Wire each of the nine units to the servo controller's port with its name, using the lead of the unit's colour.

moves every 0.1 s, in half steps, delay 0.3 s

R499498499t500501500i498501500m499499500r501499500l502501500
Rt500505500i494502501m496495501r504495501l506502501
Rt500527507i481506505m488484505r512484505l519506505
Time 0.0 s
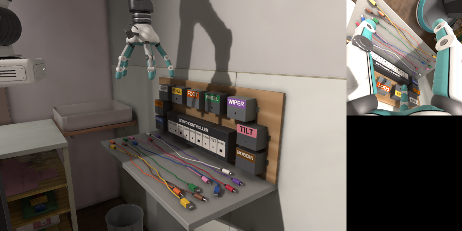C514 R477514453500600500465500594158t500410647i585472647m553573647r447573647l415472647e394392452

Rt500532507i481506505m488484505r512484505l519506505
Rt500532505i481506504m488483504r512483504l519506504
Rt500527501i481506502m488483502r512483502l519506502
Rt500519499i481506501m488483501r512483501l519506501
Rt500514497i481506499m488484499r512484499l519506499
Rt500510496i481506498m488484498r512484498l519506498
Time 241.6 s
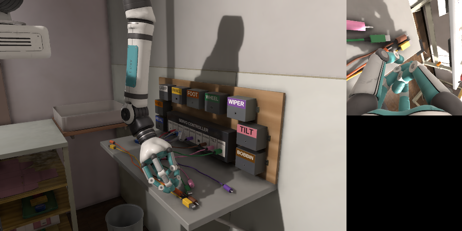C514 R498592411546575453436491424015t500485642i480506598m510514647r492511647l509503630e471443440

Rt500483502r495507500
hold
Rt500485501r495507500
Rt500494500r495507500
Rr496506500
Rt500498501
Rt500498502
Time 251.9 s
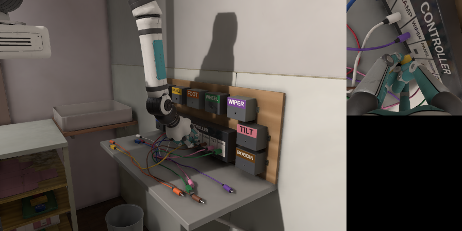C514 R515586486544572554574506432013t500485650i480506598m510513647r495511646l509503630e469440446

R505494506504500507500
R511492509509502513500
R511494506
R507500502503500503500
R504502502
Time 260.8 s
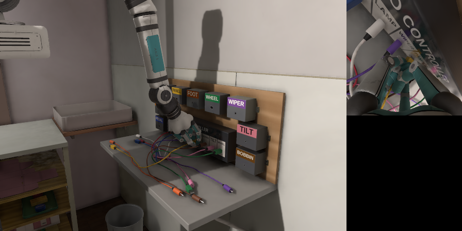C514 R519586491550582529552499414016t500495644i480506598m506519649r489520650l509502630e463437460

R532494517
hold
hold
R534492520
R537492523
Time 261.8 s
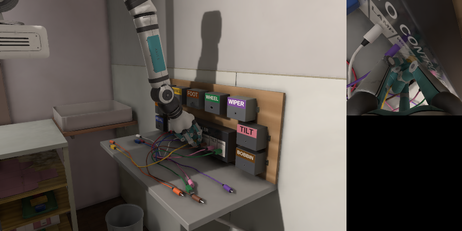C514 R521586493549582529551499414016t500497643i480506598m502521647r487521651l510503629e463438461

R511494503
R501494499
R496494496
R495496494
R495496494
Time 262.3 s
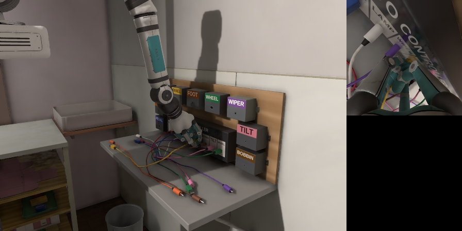C514 R520586493550581529551499414017t500497643i480506598m503521648r488521651l510503629e463438461

hold
hold
Rt500490502m508488497r504486494
Rt500485503
R496496496t500485503m508488497
Rt500485501m507488495
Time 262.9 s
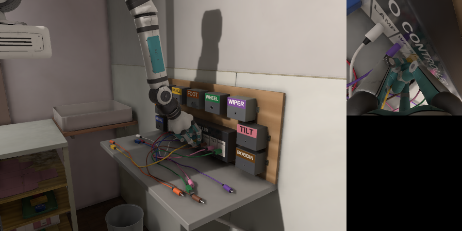C514 R520586492551581530552499414017t500497643i480506598m504521649r488521651l510503629e463437461

Rt500488502m507487495r504490494l499501500
Rt500486503m506487495r504489495
hold
hold
Rt500504501m499499500
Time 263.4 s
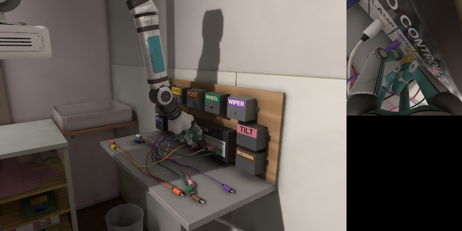C514 R520586491550581530551500414023t500478646i480506598m510515646r490515648l509503629e464437460

Rt500508501m497500501r504490495l499500502
Rt500514499m496499501r504489494
Rt500504500m497495500
R494496503t500498500m499492498l501500499
R497490494t500494500m500489496
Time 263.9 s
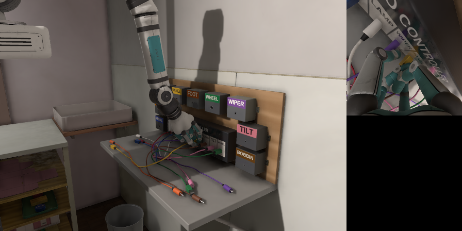C514 R520586491550581530551500414022t500479648i480506598m509516648r490515649l509503630e463437460

R501480483500498500500
R494466478500492500500t500497500m501499498
R480456481501482499500m502503499r504492495
R466464490501474499500m501504500
R457478501501468499500t500501500
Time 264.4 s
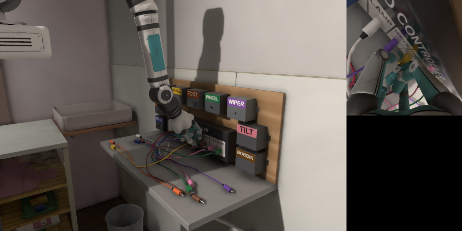C514 R520583489550581531553500415015t500479647i480506598m509509646r491509646l510503630e464433458

R470490503501478499500m500501501
R489496499501492501500t500502499r500499500
Rt500502498
Rt500503498
hold
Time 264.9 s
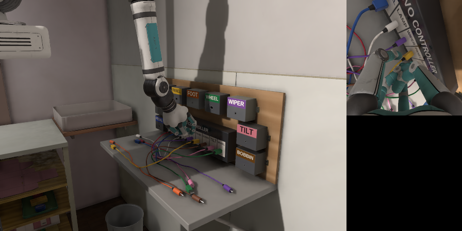C514 R513577488544580541569500427013t500479647i480506598m510513646r495502642l510503629e464428454

R484496501501488499500
R464494505501474499500
R451492509501466499500
R450492513503462497500
R448492515503462497500
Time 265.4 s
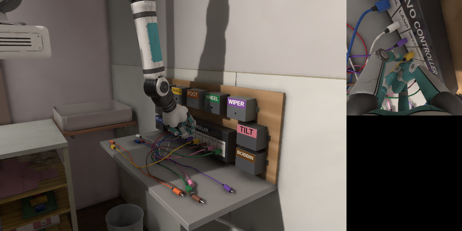C514 R512577489542580543571500430011t500482645i480506598m510513647r495502642l510503629e464427453

R448494515504462499500
R448494515503462500500
R451496515501462499500
R451496515501462499500
R450496516503462500500
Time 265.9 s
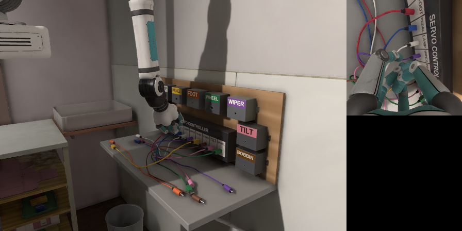C514 R496575494525578557592500461011t500482645i480506598m510513647r495502642l510503629e464426451

R450496516504462499500
R450496516503462497500
R450498516501462499500
R451498518501462499500
R451498518503462497500
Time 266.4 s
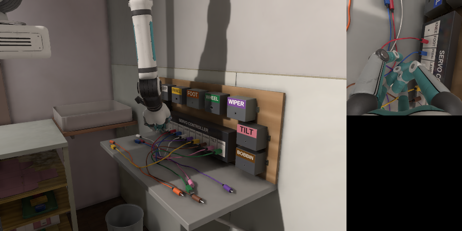C514 R482575499504577564600498495011t500482645i480506598m510513647r495502642l510503629e464426452

R451500518504464499500
R450502516503464500500
R448504517501462499500
R450504519501462499500
R451506518501462499500
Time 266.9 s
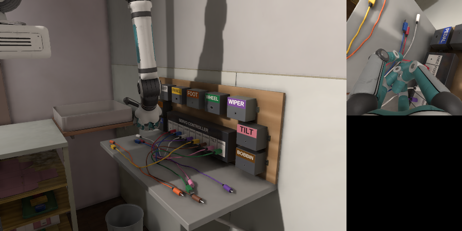C514 R469575504483575563595496530011t500482645i480506598m510513647r495502642l510503629e462427457

R453510516503462497500
R451514518503462497500
R453518516501462499500
R455522516501464499500
R460528515503464500500
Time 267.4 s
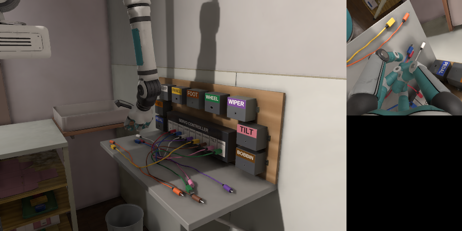C514 R455577509464575555579493561011t500482645i480506598m510513647r495502642l510503629e459431465

R464534514503462500500
R474538507501470499500
R483538505501480499500
R490532501501490499500
R496522498
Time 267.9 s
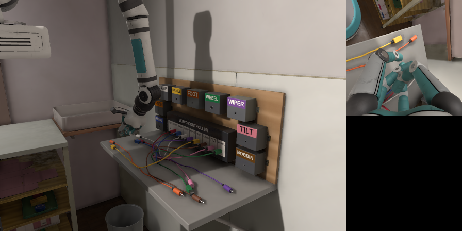C514 R444585514447575540553492584011t500482645i480506598m510513647r495502642l510503629e456441474

R497510497
R500502497
hold
hold
Rr502503503
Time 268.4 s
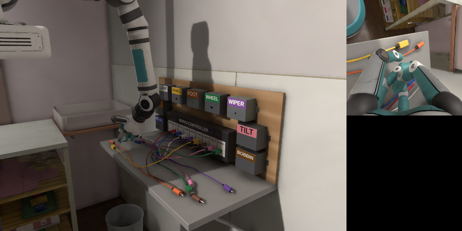C514 R442592514445575537548491588011t500482645i480506598m510513647r495502642l510503629e456446475

Rr497510505
Rr497509504
hold
hold
hold
hold
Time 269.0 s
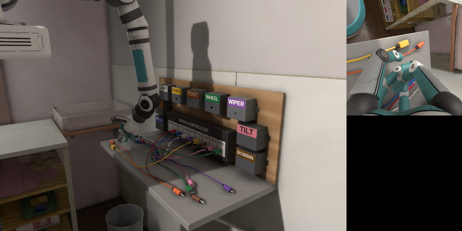C514 R442592514445575537548491587016t500482645i480506598m510513647r492510647l510503629e456446475

hold
Rt500499501
Rt500498501
Rt500498501
hold
R496500498t500501499
R485502498501506499500
R472506499501512499500t500501500
R462512500501514499500t500499501
R459520500501516499500t500498501
